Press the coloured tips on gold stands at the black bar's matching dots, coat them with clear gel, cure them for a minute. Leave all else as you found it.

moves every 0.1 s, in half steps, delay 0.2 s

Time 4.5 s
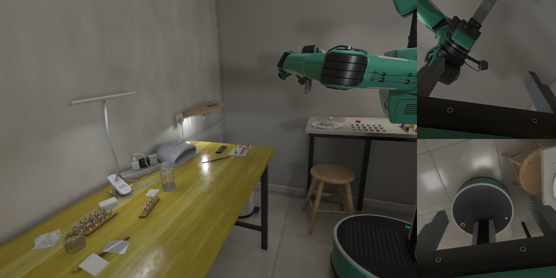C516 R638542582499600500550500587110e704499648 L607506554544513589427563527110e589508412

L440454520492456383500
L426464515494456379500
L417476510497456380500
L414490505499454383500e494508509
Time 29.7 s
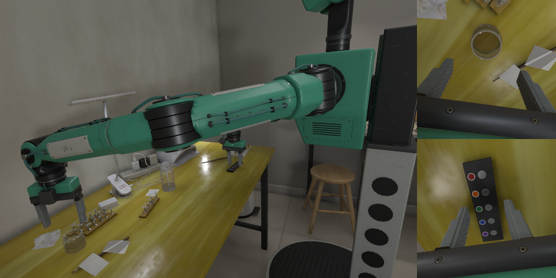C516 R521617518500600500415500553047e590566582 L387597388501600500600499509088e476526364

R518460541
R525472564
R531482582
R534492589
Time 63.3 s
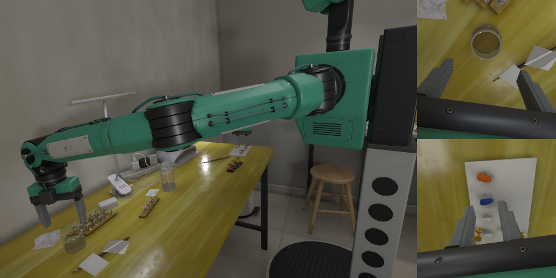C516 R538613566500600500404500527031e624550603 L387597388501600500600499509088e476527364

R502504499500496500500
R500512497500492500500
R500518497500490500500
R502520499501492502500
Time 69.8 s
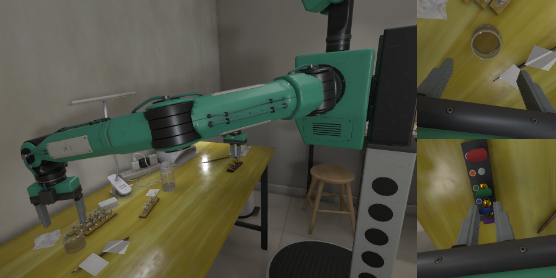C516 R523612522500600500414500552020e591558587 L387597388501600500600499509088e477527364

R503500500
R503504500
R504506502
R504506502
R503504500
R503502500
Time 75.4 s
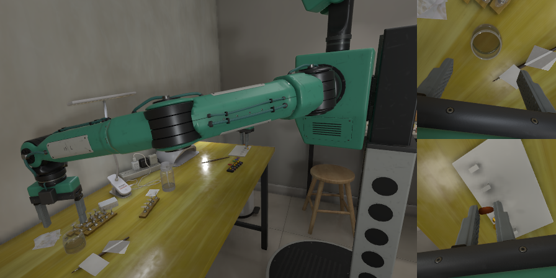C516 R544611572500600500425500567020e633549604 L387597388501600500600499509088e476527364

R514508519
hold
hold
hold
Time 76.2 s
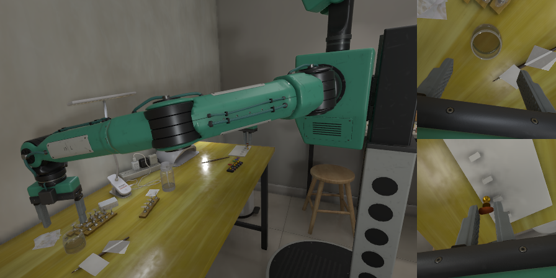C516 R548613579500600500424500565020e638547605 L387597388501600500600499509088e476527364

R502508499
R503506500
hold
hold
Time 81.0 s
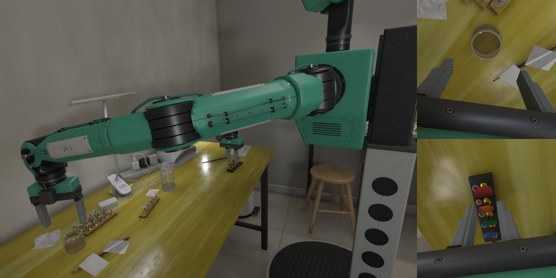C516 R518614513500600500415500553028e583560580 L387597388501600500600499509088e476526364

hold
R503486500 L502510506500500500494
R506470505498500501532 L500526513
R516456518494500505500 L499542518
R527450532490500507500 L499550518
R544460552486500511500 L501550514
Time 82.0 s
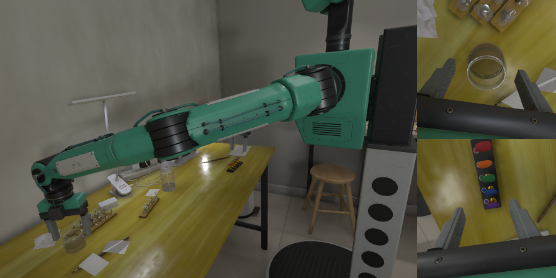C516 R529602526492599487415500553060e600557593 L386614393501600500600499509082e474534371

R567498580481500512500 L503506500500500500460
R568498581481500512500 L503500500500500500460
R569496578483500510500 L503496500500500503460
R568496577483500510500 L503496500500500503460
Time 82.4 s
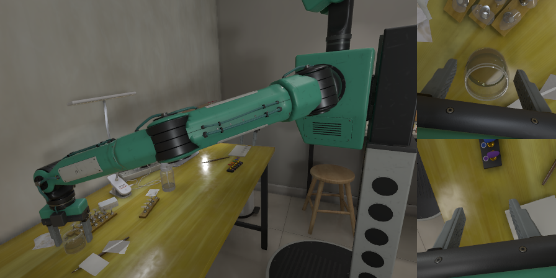C516 R545602546482594471415500553060e639552603 L386618393501600500600499509057e474537374

R568498577481500512500 L503496498500500500490
R568498581481500512500 L502496499500500500490
R568496581481500512500 L501496502500500500490
R568496577482502513500
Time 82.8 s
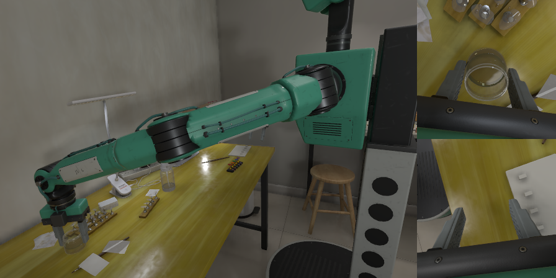C516 R558601561475588460415500553060e660546603 L386618392501600500600499509056e474536373

R566498575484502512500
R555496564486500508500
R542496549489498506500
R522498526494498505500
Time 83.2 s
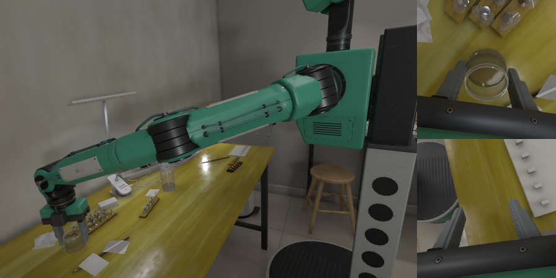C516 R573601578467580449415500553060e680536599 L386617393501600500600499509056e474537374

R508500507498500501500
hold
hold
hold
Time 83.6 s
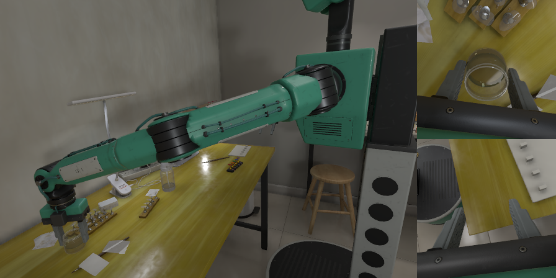C516 R576601583466577446415500553060e684533597 L386617393501600500600499509056e474537374

hold
L506484501
L510468503
L520450507
L532442516500498500500e516462455
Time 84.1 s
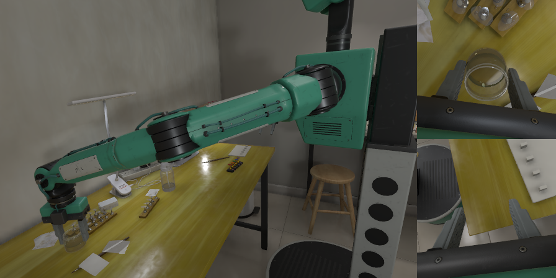C516 R576601583466577446415500553060e684533597 L387614393500600500600500509056e474535371

L548448527
L562462536500498500500
L574480542502496499500
L582492546502496499500
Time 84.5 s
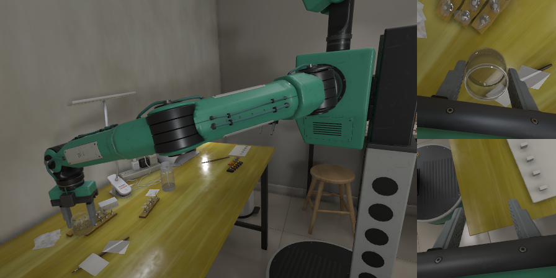C516 R576601583466577446415500553060e684533597 L396604399500600499599500510056e479528360

L583498548
L580498547500498500500
L583498548502496499500e515492476
Re497498502 L583498548e511492484
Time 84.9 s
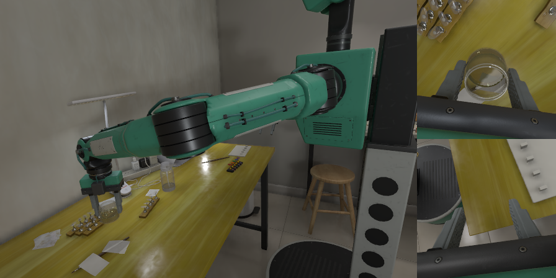C516 R576601583466577446415500553060e684533597 L412603408500600500599500512056e483526352

L582498546502498499500e507496490
L583500548500498500500
L583500548500496500500
L582498546
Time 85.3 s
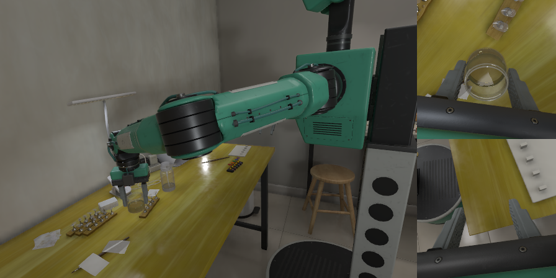C516 R576601583466577446415500553060e684532597 L430603418500600500599500514056e486525347

L582498546502498499500
L580498547502498499500
L580498547
L582498549499496498500e484498519
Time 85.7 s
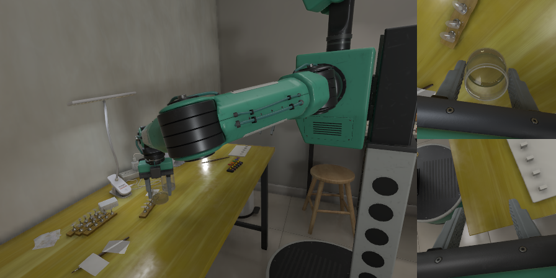C516 R576601583466577446415500553060e684532597 L448603429500600500599500517056e487525346

L577498552
L570498560500498500500
L565500566500498500500
L560498570502498499500
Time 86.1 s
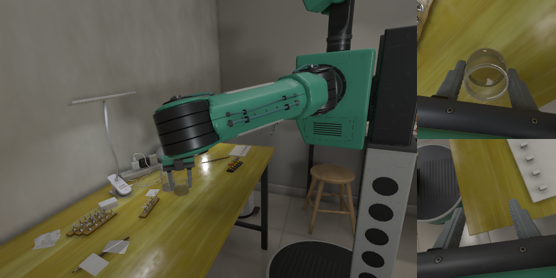C516 R576601583466577446415500553060e684533597 L467603442500600500598500519056e483526353

L557498572502498499500
L556498575500496500500
L556498575e466508578
L558498574503498500500e472510586
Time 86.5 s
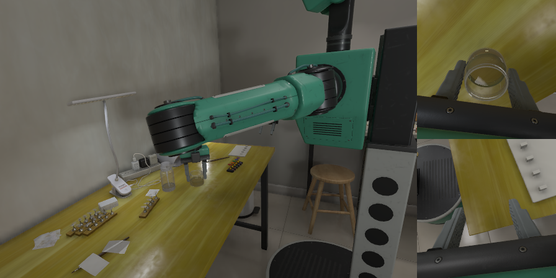C516 R576601583466577446415500553060e684533597 L479603456500600500598500521056e477529363

L558498574503498500500e476514588
L558498574500498500500e477512590
L555498574500498500500
L555500574500496500500
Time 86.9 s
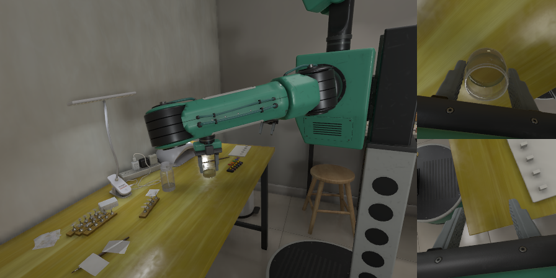C516 R576601583466577446415500553060e684533597 L493603475500600500597500523056e470532386

L552512566
L546526558503498500500
L535540544503498500500
L523546528e506526545
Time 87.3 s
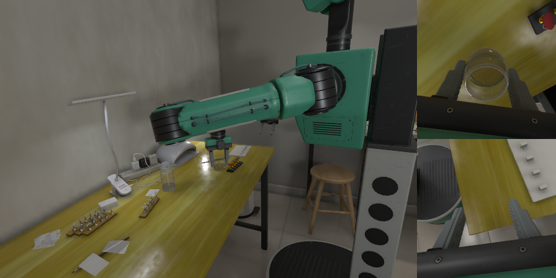C516 R576601583466577446415500553060e684532597 L504606490500600500597500525056e468537405

L514538512
L505522504
L500510497
hold
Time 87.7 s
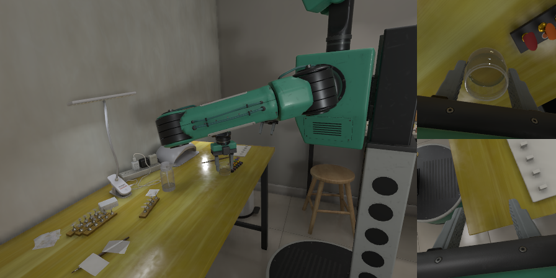C516 R576601583466577446415500553060e684533597 L508614495500600500597500526056e469541411

hold
hold
hold
hold
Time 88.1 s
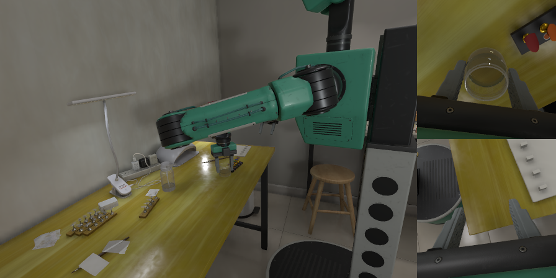C516 R576601583466577446415500553060e684532597 L508615495500600500597500526056e469542411

L499500496
L498500494
hold
hold
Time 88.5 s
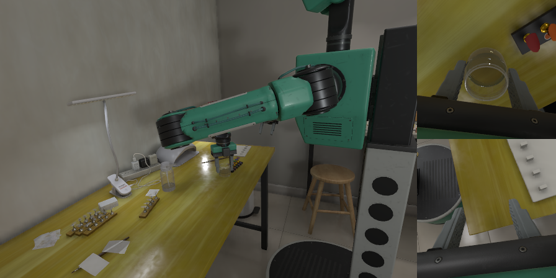C516 R576601583466577446415500553060e684532597 L507615494500600500597500526056e469542411

hold
hold
L500502500
L499506498
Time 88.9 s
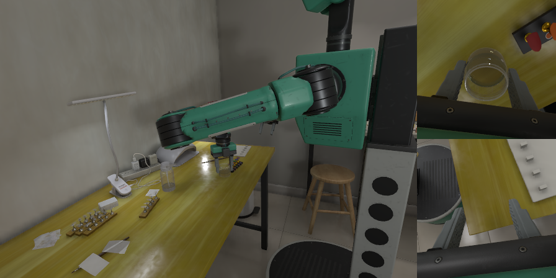C516 R576601583466577446415500553060e684532597 L507615494500600500597500526056e469542411

L500508497
L500506497
L502506499
L502508499
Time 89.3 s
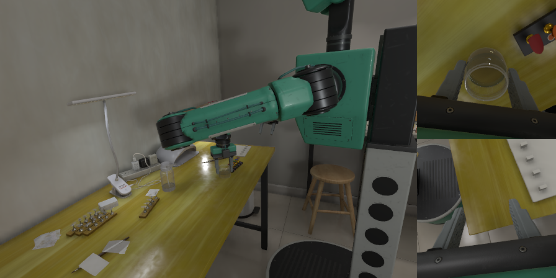C516 R576601583466577446415500553060e684532597 L507617494500600500597500526056e469543411

L500498497
hold
hold
hold
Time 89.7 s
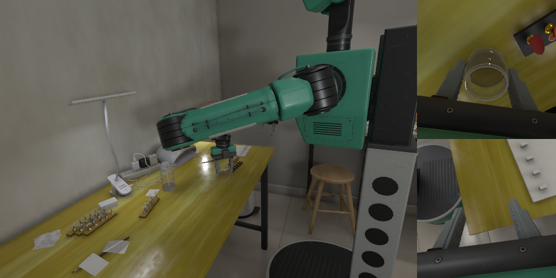C516 R576601583466577446415500553060e684533597 L507617494500600500597500526056e470543411

hold
hold
L502498499500500500520
hold
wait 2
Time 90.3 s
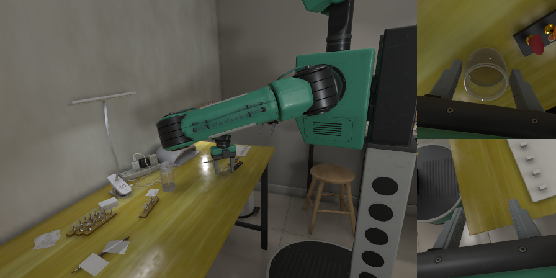C516 R576601583466577446415500553060e684532597 L507617494500600500597500526076e470543411

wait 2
L500484497
L500466497500498500500
L500452500503494500500
L498448504504488502484
L497452512507480502500
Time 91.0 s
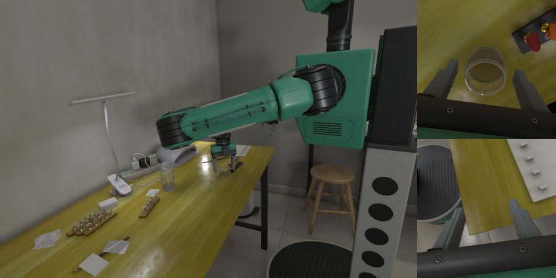C516 R576601583466577446415500553060e684532597 L507612494500600500596500527076e469540410

L494458519510474503500
L495470524509470506500
L496480531510468507500
L495490536510466507500e502498529
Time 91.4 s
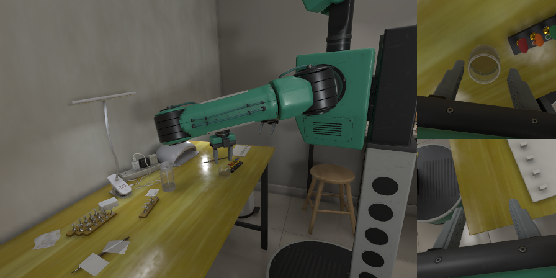C516 R576601583466577446415500553060e684533597 L506603498497600506591500542060e468538411

L492496539510466510500
L492498539510466510500
L494498539509468508500
L493498538509468508500
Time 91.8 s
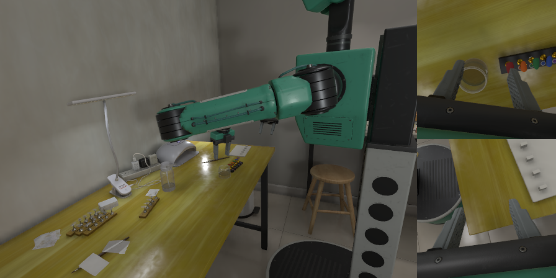C516 R576601583466577446415500553060e684532597 L505601506488599511576502564060e469538418

L494498539510466510500
L493496540510466510500
L492496539510468510500
L493496538508468511500e513500550
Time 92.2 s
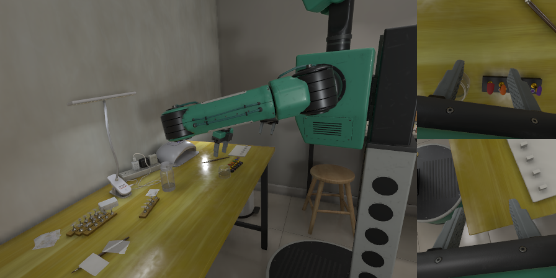C516 R576601583466577446415500553060e684532597 L503601514480597513560502580060e471540425

L494496539506468511500
L494496539504466512500
L496498538502466513500
L494496539502468513500
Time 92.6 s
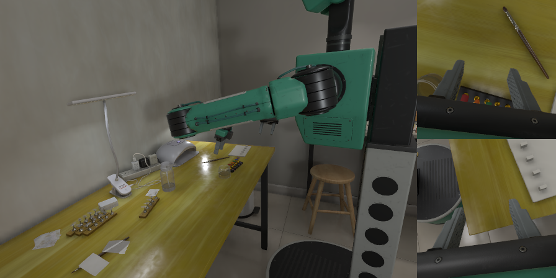C516 R576601583466577446415500553060e684533597 L501600525468594511534501594060e475542439

L494496539502468513500
L493496538504468515500
L495498536504466515500
L496502535502466513500
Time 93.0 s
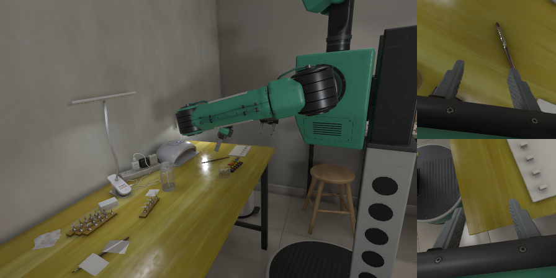C516 R576601583466577446415500553060e684533597 L500600533458591503512502599060e479543449

L498508531501468512500e538504557
L499518526501468512500
L498526521500468513500
L498526514498474511500
